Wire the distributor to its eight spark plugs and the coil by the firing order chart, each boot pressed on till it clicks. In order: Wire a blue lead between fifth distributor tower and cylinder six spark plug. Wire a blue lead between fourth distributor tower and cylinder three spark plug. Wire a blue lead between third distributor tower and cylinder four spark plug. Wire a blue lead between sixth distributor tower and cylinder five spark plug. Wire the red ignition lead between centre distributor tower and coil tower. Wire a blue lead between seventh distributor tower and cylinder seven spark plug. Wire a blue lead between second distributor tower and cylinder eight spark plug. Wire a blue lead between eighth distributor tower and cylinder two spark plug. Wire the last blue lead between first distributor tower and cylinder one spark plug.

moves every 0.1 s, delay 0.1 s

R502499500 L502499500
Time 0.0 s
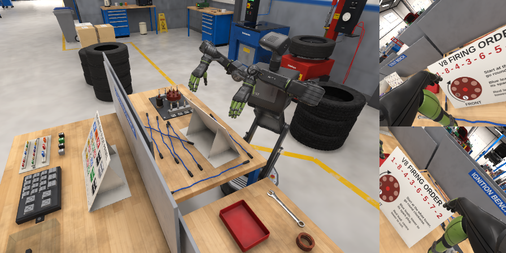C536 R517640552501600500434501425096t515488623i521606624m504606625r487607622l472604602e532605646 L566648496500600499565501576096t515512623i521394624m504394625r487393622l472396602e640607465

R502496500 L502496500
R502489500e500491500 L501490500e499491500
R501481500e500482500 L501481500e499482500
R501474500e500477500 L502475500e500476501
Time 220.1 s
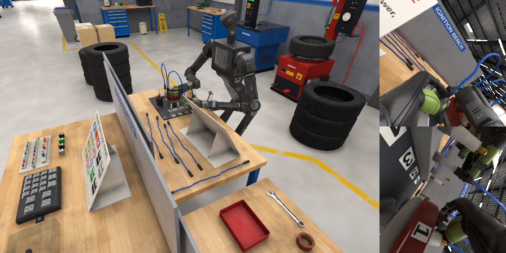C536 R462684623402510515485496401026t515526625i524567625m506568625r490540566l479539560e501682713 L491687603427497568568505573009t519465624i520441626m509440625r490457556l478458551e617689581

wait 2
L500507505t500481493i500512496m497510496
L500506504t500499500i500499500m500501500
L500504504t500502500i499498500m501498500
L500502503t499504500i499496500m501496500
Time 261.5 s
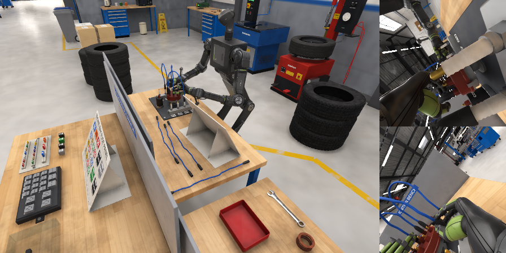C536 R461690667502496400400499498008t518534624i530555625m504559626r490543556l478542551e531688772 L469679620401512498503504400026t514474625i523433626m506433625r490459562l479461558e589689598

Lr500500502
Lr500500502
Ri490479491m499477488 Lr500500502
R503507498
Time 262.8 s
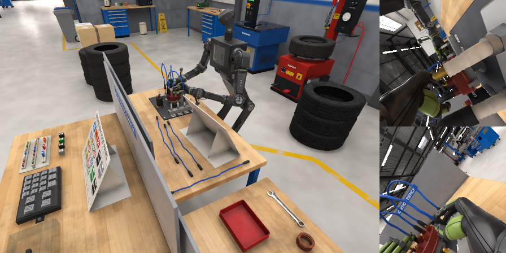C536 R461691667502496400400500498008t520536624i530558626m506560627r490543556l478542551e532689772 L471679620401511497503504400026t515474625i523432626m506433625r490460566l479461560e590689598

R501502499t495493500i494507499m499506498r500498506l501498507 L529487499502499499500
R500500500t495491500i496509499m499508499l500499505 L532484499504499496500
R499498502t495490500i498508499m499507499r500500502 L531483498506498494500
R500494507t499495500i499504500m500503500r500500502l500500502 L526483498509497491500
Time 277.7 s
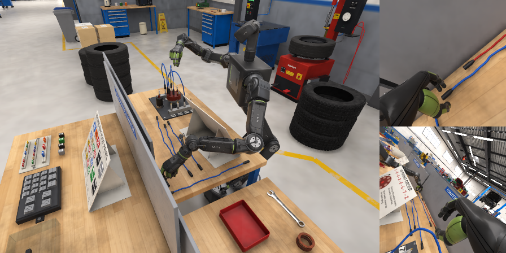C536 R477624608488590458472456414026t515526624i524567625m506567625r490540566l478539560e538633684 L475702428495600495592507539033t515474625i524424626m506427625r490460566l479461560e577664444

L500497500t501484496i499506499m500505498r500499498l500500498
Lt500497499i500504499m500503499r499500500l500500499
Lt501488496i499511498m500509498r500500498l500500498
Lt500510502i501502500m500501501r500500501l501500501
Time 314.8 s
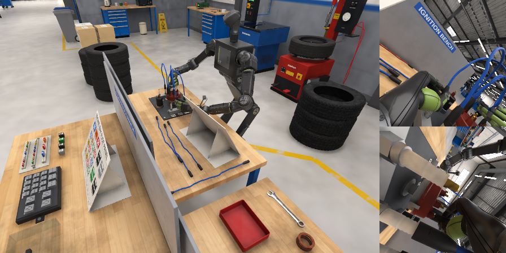C536 R457682639438515423578495437000t515545621i517555624m506548621r490543556l478542551e509674752 L478688597433498574571526565001t527452620i516432628m499441626r490457556l478458551e595673562

hold
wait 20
R504502504t505526485m499491495
R505496504500500500500t503514493i504490496m500499499r500499502l501499502
R507493505499499502500t500495501i505502500m500511503r500498507l501499503
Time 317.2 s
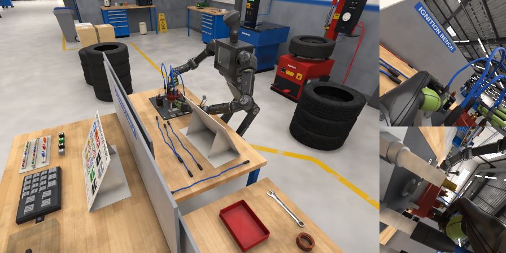C536 R457682639438515423578495437000t516544621i517555624m506548621r490543556l478542551e509673753 L478688597433498574571526565001t528452620i516432628m500441626r490457556l478458551e595673562

R509492506497499503500t499484503i505510501m501518504r500498505l501498507
R510494507497500503500t498482503i502511500m500516503r500499504l501498506
R509497505497500503500t499484502i502509500r500500502l500499504
Rt500495500i501503500r500500502
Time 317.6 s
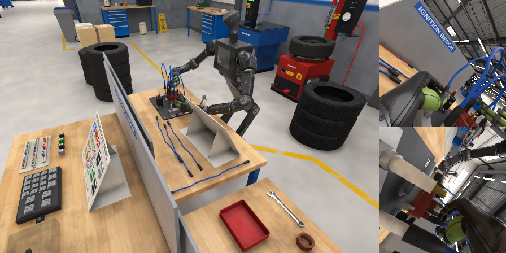C536 R460680641438511422578496437018t515531624i523564625m507564625r490540562l479539557e511674755 L478688598433498574572526565000t528452620i516432628m500441626r490457556l478458551e595673562

R502499500r500500502l500500501
Rt500502500i500499500r500500502l500500501
Ri500499500r500500502
hold
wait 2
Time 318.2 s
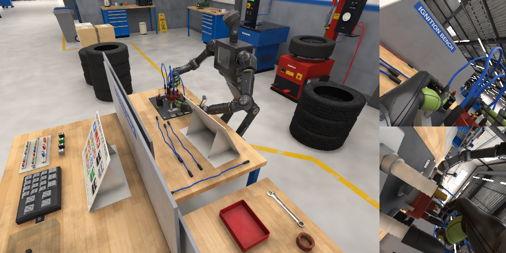C536 R460679641438509422578496438025t515527624i524567625m506567625r490540566l478539559e512675755 L478688598433498574572526565000t528451620i516432628m500441626r490457556l478458551e595672562

R500500500t500505500i500496500m500496500
R500502500
Ri500495500m500496500
Rt500504500i500495500m500496500
Rt500504500i500495500m500496500
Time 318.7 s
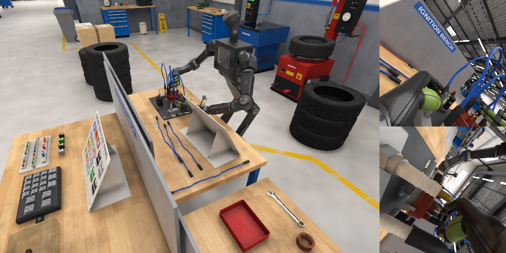C536 R460680641438509422578496438016t515531624i524562625m506562625r490540566l478539559e512675755 L478688598433498574572526565000t528451620i516432628m500441626r490457556l478458551e595673562

Rt500499500i500495500m500496500
Ri499500500m500496501
Rm500495500
Rm500495500
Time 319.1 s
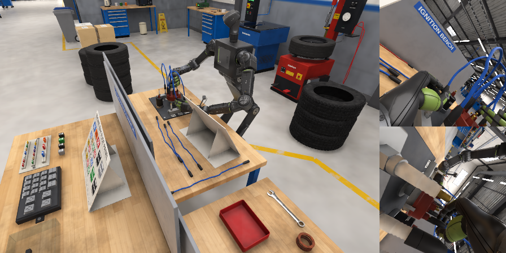C536 R460680641438509422578496438014t515530625i524560626m506557626r490540566l478539559e512675755 L478688598433498574572526565000t528451620i516432628m500441626r490457556l478458551e595673562

Rt500505499i500496499m500498499
Rt501512497i500493498m500497498r500500498l500500498
Rt501517495i499492497m500495496r500500497l501500497
Ri499493498r500500497
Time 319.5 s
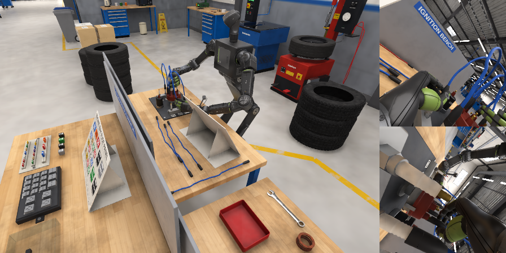C536 R460680641438509422578496438011t515532624i524558625m506556625r490540564l478539558e512675755 L478688598433498574572526565000t528451620i516432628m500441626r490457556l478458551e595673562

Rt501514496r500500497l501501497
Rr500500497
Ri498492497m499494497r500500497l500500498
Rr500500497l500500498
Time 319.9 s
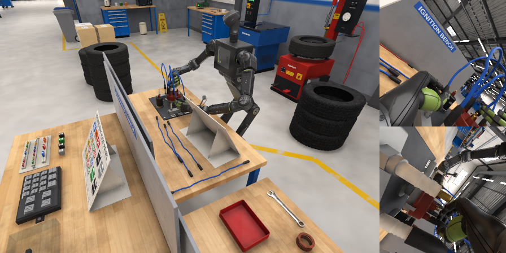C536 R460680641438509422578496438010t515532624i524559626m507556625r490540561l479540555e512675755 L478688598433498574572526565000t528451620i516432628m500441626r490457556l478458551e595673562

hold
Rt502514496r500501498l500501498
hold
hold
Rm500494498r499501499l500501499
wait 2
Rr500501499
Rt502516495i498491497m500493497
R500499499r500501499
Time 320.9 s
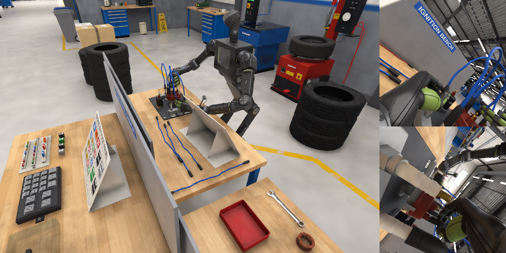C536 R460680641438509422578496438010t515532624i524558625m506556625r490542557l478542551e512675755 L478688598433498574572526565000t528451620i516432628m500441626r490457556l478458551e595673562

R500499498
R500499497
R499499497
Rt503518494i499491497m499492496
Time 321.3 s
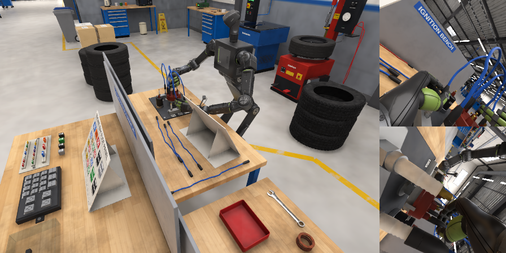C536 R460680640438509422578496438010t515532624i523558625m507556626r490543556l478542551e512675754 L478688598433498574572526565000t528451619i516432628m500441626r490457556l478458551e595672562

Rt503520493i499490496m499490495
Rt503522492i498488496
Rt503523492m499489495
hold
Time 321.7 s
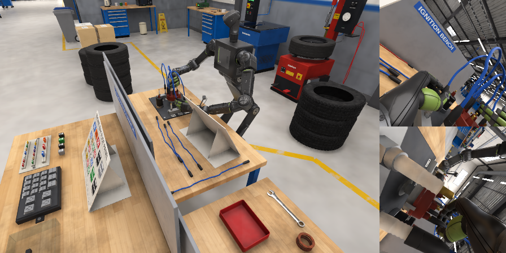C536 R460680640438509422578496438009t515533624i524558625m507556626r490543556l478542551e512675753 L478688598433498574572526565000t528451619i516432628m500441626r490457556l478458551e595672562

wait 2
Rt505532486i497484493m498485491
R501500500t506535483i497482492m498483490
R500502500t506536483
R499504501t506536482i496482492
R499506501t505537482i495481492m502483490
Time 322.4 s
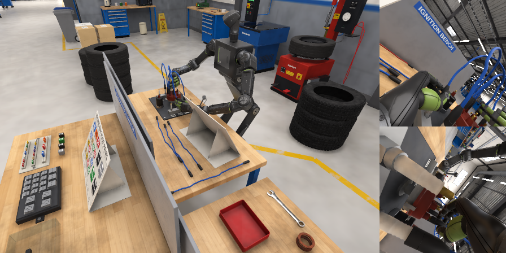C536 R460680640438509422578496438008t515534624i525557625m503555625r490543556l478542551e512676753 L478688598433498574572526565000t528451619i516432628m499441626r490457556l478458551e595672562

R499508501
R498510501
R496513503m498480489
hold
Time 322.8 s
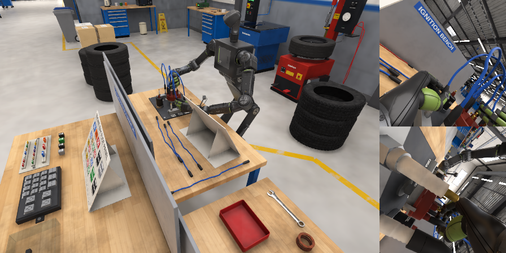C536 R460681639439508421579495438007t515534624i530556625m507556626r490543556l478542551e512677752 L478688597433498574572526565000t528451619i516432628m499441626r490457556l478458551e595673562

hold
hold
hold
R498507503t505535484i491483493m498481490 L503506502t495488494i504519495m505513494
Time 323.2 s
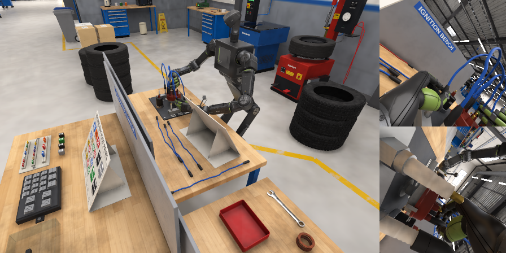C536 R460681639439508421579495438007t514534624i530556625m507557626r490543556l478542551e513677752 L478688597433498574572526565000t528451619i516432628m499441626r490457556l478458551e595673562

R498506502t503520493i492492497m499492495r500498502l500500501 L501502501t500499500i501502500m501501500
R499504502t501501499i495503499m500505498r500498506l501498506 L500500500t500502500i498498500m499498500
R500502501t501492501i497509500m500510499l501498507 L499499499t499503499i497496499m497497499
R502499500t502490501i499509500m500510500 Lt495511502i499494499m499492499r500501502l500501501
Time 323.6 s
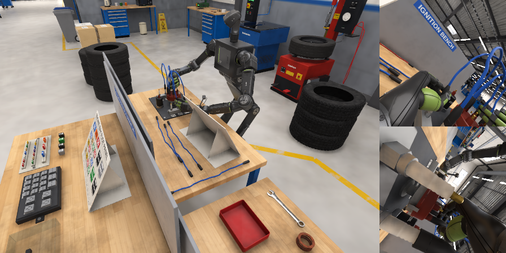C536 R459682640438509422578496438012t513534624i525561625m506561625r490540560l479540555e512677752 L478688597434500575573525564005t530454620i516430628m500439627r490457556l478458551e595672561

R503496499t502491501i499507500m500507500r500500502l500499503 Lt490517504i504499499m502493500r500502503l500502503
Rt500497500i499502500m500502500r500500502 L501498500501500499500t487519504i505503499m504496500r500502506l501502506
Rm500499500r500500502 L502497500502500498500t488514502i506505499m505500500l500500504
R502499501t500501500i500499500r500500502 L501494498504500495500t494504500i504504499l500500503
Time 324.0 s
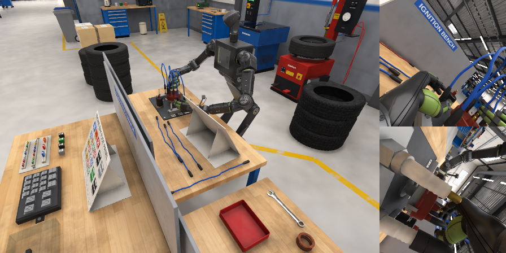C536 R460681639438509422578496438028t515525625i523568625m506568625r490540564l478539559e512676753 L478688597434500575573523565027t519473624i520429626m502432626r490459561l479460556e595672561

Rt500501500r500500502 L500491497506500493500t498499500m503501499r500500502l500500502
L500490496507500492500r500500502
Rr500500501 L500491497507499492500i501501500r500500502
L500494498505499495500r500500502l500500501
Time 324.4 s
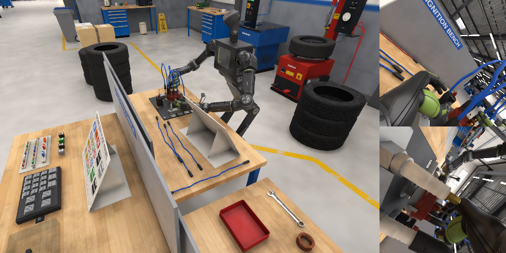C536 R460681640438509422578496438026t515526625i524567625m506567625r490540565l478539559e512676753 L478686596434500575575511566027t515474624i523432626m506433625r490459564l478460558e597671560

L501497500502500498500
Lr500501501
Ll501501501
L501499501
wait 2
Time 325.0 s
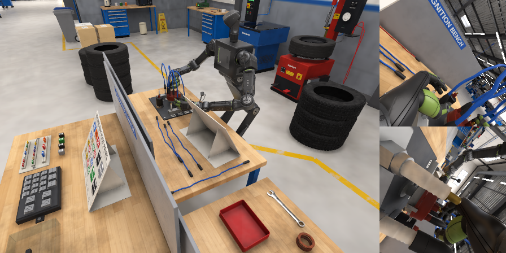C536 R460682640438509422578496438026t515526625i524567625m506567625r490540566l478539559e512676753 L478684595433500575574505567026t515474624i524433626m506433625r490460566l479461560e599671560

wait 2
L503499502t500496500i500505500m501504500
L504498503i500506500
Lt500496500i500506500m500504500
Lt500496500i500506500m500505500
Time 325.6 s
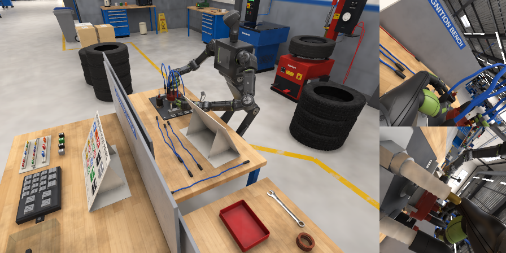C536 R460682640438509422578496438026t515526625i524567625m506567625r490540566l478539559e512676753 L478684596433500575575505566020t515471624i524437626m507436625r490460566l479461560e600672560

Lt500496500i500506499
Lt500496500i500507499m500505500
Lt500498499i499502499m500501499
Lt501490497i499505498m499504498r500500498l500500498
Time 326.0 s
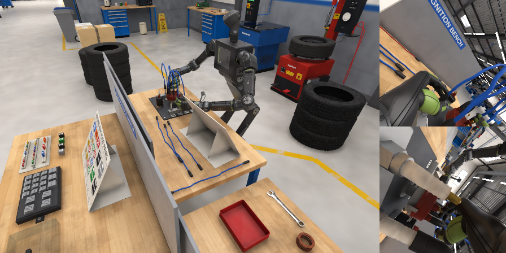C536 R460682640438509422578496438026t515526625i524567625m506567625r490540566l478539559e512676753 L478684596433500575574505567012t515468625i524443626m507441626r490460566l479461560e600672561

Lt502483494i498508497m499506497r500500497
Lt502478492i498511496m499509496r500500497l501500497
Lr500500497
L501499502i498512496m500510496r500500497l501499497
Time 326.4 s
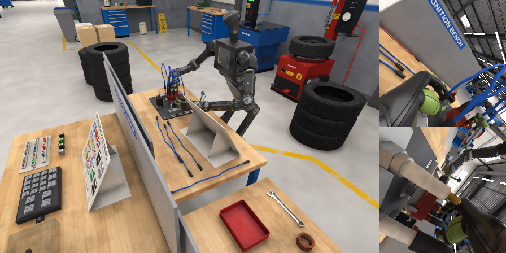C536 R460682640438509422578496438026t515526625i524567625m506567625r490540566l478539559e512676753 L478684596433500575575505567009t515466624i524443625m506441625r490460563l479461557e600672561

L501500503t502479492r500500497
Lr500500497l500500498
Lt502478492m499511495r500499497l500500498
hold
